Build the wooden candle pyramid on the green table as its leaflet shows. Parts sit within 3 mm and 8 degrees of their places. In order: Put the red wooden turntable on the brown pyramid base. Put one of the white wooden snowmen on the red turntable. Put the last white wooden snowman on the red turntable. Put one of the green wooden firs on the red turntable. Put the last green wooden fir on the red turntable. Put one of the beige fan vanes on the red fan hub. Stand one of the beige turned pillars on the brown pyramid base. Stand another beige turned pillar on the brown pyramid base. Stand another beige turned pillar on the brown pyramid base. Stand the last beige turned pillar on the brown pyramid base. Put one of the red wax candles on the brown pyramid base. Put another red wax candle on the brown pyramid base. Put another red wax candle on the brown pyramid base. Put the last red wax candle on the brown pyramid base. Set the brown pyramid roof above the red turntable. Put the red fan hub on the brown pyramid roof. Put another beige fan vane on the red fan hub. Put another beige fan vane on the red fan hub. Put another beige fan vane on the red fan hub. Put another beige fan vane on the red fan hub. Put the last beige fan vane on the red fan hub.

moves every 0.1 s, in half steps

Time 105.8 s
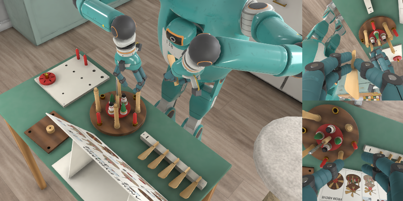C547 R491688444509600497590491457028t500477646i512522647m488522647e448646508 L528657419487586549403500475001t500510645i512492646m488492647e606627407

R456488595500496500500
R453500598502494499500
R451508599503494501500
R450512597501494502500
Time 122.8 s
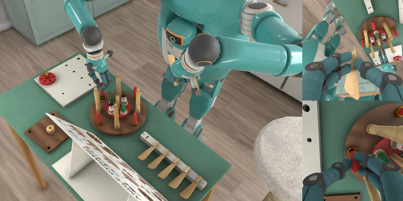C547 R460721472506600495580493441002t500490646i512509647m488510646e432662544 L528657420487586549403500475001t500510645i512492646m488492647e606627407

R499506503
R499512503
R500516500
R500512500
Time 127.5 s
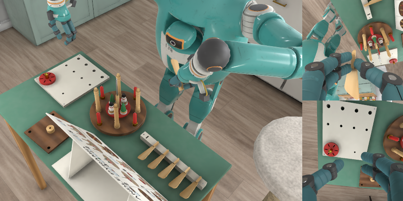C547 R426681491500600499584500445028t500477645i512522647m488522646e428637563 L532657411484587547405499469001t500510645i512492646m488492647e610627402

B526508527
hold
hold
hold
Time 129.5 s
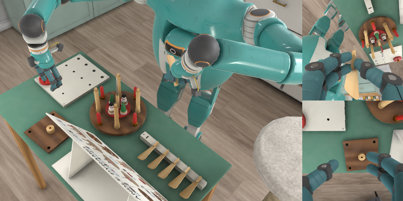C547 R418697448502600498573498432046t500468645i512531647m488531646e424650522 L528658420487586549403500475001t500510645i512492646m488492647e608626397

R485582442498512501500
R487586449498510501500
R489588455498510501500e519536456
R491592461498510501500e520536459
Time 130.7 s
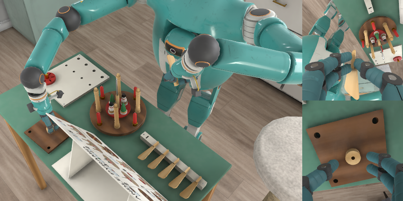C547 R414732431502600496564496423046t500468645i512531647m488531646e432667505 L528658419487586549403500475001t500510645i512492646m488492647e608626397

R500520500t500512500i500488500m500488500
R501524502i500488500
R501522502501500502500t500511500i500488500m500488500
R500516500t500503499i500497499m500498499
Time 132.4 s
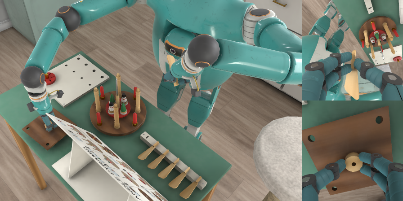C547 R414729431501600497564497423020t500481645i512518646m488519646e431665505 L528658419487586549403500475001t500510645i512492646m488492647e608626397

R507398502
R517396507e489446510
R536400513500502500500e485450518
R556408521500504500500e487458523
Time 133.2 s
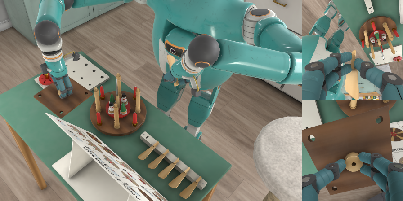C547 R435691439501600497561497421020t500481645i512518646m488519646e426649513 L528658419487586549403500475001t500510645i512492646m488492647e608626397

R594450534501504497500
R598456534499504498500e499468504
R601464536499504498500e503458501
R601474538501504497500e504468494 L500500500
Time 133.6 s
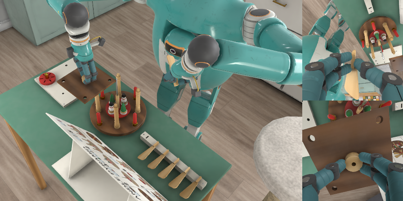C547 R456682447501600496559496419020t500481645i512518646m488519646e426642514 L528658419487586549403500475001t500510645i512492646m488492647e608626397

R601488538501504497500e508484485
R596504535501504497500
R572518524499504498500
R543528515
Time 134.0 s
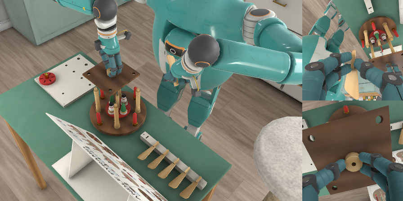C547 R475682454501600496557496418020t500481645i512518646m488519646e428640511 L528658419487586549403500475001t500510645i512492646m488492647e608626397

R519520506
hold
R500500500502500499500
hold
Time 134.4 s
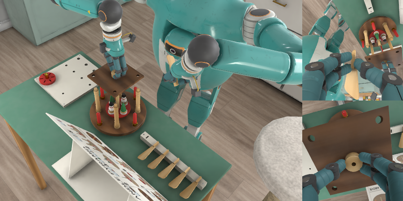C547 R478685455502600497556496417020t500481645i512518646m488519646e428642510 L528658419487586549403500475001t500510645i512492646m488492647e608626397

R500502500
R502504499498502501500
R504506499498504501500
R502506499
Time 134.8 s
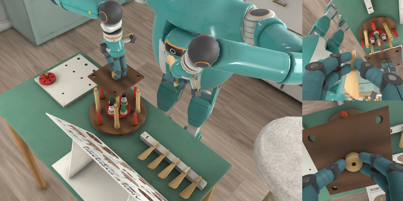C547 R478686454501600496555496417020t500481645i512518646m488519646e428642510 L528658419487586549403500475001t500510645i512492646m488492647e608626397

R500506500
R500510500
R500512500
R500508500
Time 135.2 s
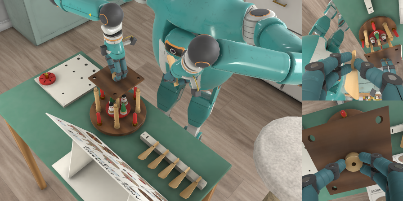C547 R478688454501600496555496416020t500481645i512518646m488519646e428643510 L528658419487586549403500475001t500510645i512492646m488492647e608626397

hold
R500500500
hold
R500502500
R500514500m500488496
R501530502
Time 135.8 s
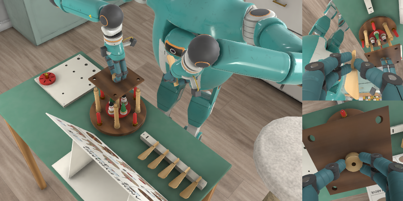C547 R478690454501600496555496416020t500481645i512518646m488519646e428644510 L528658419487586549403500475001t500510645i512492646m488492647e608626397

R501540502
R500542500
R500534500
R500522500
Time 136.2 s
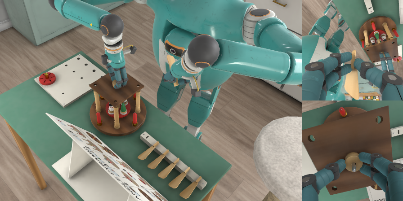C547 R478698455501600496555496416020t500481645i512518646m488519646e427649510 L528658419487586549403500475001t500510645i512492646m488492647e608626397

R500514500
R502512499
R502508499
hold
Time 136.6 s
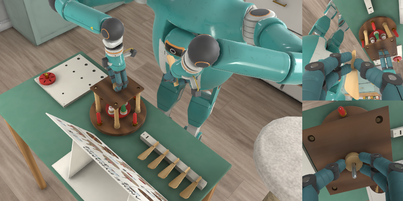C547 R478701455501600496555496416020t500481645i512518646m488519646e427650510 L528658419487586549403500475001t500510645i512492646m488492647e608626397

hold
hold
R500506500t500507498i500495499m500494498
R500510500t500500499i500499500m500499500
R500508500t500498500i500501500m500502500
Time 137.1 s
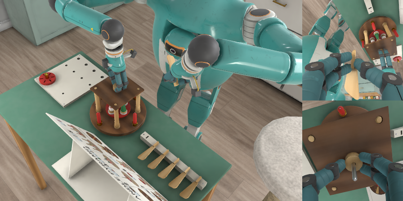C547 R478702455501600496555496416021t500480645i512518646m488519646e427651510 L528658419487586549403500475001t500510645i512492646m488492647e608626397

Rt500497500i500503500m500503500
Rt500497500i500504500m500504500
Rt500492500i500509500m500508500
Rt500491500i500510500m500509500
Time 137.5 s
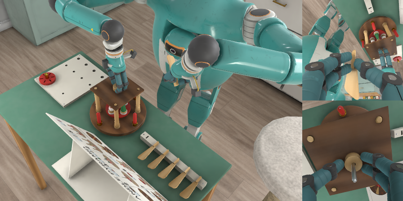C547 R478702455501600496555496416030t500476645i512522646m488523646e427651510 L528658419487586549403500475001t500510645i512492646m488492647e608626397

hold
Rt500495500i500505500
hold
R498490501t500504500i500495500m500495500
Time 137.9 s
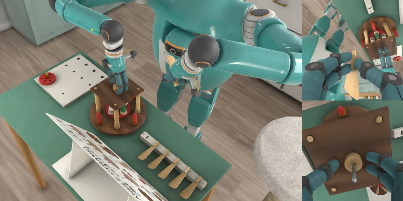C547 R478702455501600496555496416045t500468645i512530646m488530646e427651510 L528658419487586549403500475001t500510645i512492646m488492647e608626397

R499470503t500504500i500495500m500495500
R501456502
R501452502501500502500t500504500i500495500m500495500
R499452503t500504500m500496500
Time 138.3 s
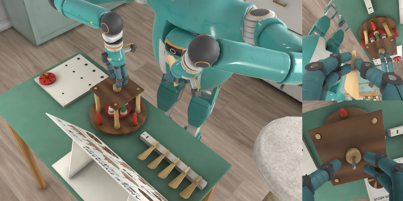C547 R478694455501600496555496416036t500473645i512525646m488525646e427647510 L528658419487586549403500475001t500510645i512492646m488492647e608626397

R499452503
R482456510500498500500t500501500
R455466524500494500500t500505499i500495499m500495499
R431480538499492498500t500501500i500499500m500499500e478482579
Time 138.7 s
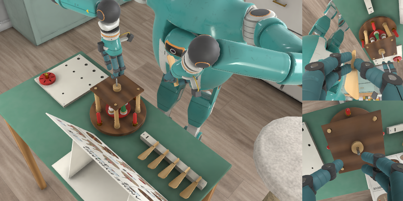C547 R474685457501600496557497418029t500476645i512522646m488522646e426642515 L528658419487586549403500475001t500510645i512492646m488492647e608626397

R415496548499490498500t500505499i500496499m500496499
R407508550500488500500t500499501i500502501m500502501
R405518551500488500500
R407524550499488498500
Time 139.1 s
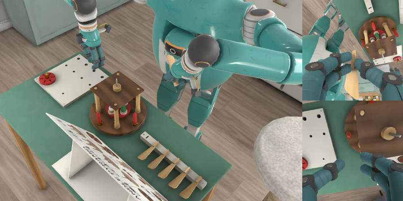C547 R455686468502600496563495422026t500478645i512521647m488521647e422641537 L528658419487586549403500475001t500510645i512492646m488492647e608626397

R407530550500488500500i500501500m500501500
R409536550500488500500
R411540549500488500500
R410544547500490500500
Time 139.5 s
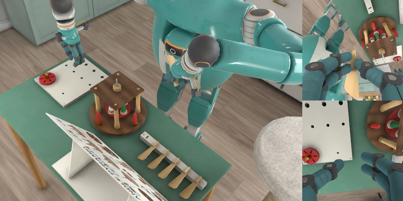C547 R435693479503600496570495428028t500477645i512522647m488522647e424639555 L528658419487586549403500475001t500510645i512492646m488492647e608626397

R412546546500490500500
R417550547500490500500
R418554545500490500500
R420560544500490500500e507498521
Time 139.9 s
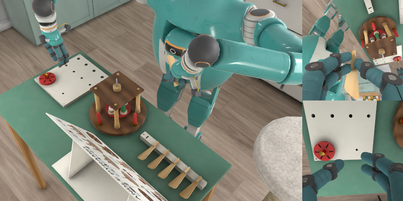C547 R416704489504600496575494434028t500477645i512522647m488522647e427638564 L528658419487586549403500475001t500510645i512492646m488492647e608626397

R426566542498490501500e505502515
R431572538498490501500e500512506 Le501496502
R437580534500492500500
R451570525500494500500
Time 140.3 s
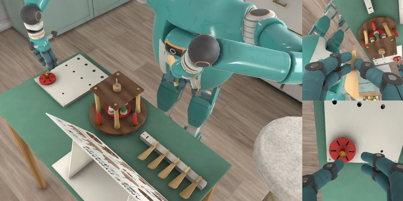C547 R401719498505600495579493439028t500477645i512522647m488522647e427640566 L528657420487586549403500475001t500510645i512492646m488492647e608625397

R474566517
R489540506
hold
R500502500
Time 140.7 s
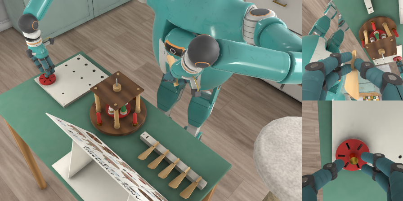C547 R397729500506600496580493440028t500477645i512522647m488522647e426645564 L528658419487586549403500475001t500510645i512492646m488492647e608626397

hold
R500500500
R500506500t500505500i500495500m500495500
R500512500
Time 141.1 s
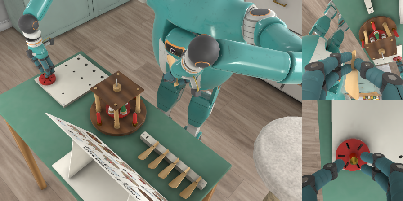C547 R397729500505600496580493440024t500479645i512520647m488520647e426645564 L528658419487586549403500475001t500510645i512492646m488492647e608626397

R500518500t500505500i500495500m500495500
R499520498498500501500t500505500i500495500m500495500
R499516498t500505500i500495500m500495500
R500510500t500505500i500495500m500495500
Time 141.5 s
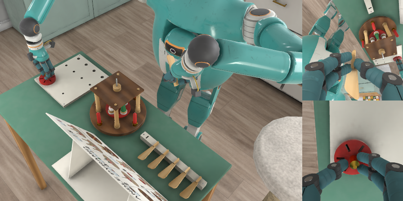C547 R397733500505600495580493440012t500485645i512514647m488514647e425647564 L528658419487586549403500475001t500510645i512492646m488492647e608626397

Rt500505500i500495500m500495500
R500502500t500505500i500495500m500495500
Rt500501500i500499500m500499500
Rt500504498i500497498m500497498
Rt500508496i500494497m500494497
Rt500511495i500492496m500492496
hold
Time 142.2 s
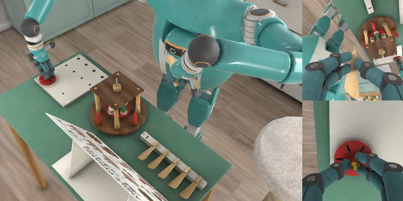C547 R397733500505600495580493440006t500489645i512511646m488511646e425647564 L528658419487586549403500475001t500510645i512492646m488492647e608626397

Ri500492497m500492497
R500490500
R500472500
R505454496
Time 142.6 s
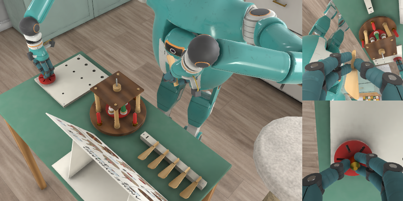C547 R397731500505600495580493440005t500489645i512511646m488511646e426646564 L528658419487586549403500475001t500510645i512492646m488492647e608626397

R514444491
R528432484
R543424477
R555420469
